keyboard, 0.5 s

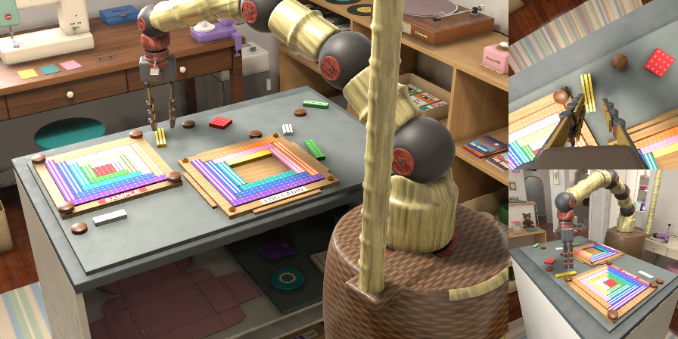R -274 844 1749, -1 100 -1, 100 1 9, 35. Base. Camera 920, -2 50 87, 100 3 0

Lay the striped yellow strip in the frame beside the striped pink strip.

> a11 f17 w6 q4 l1
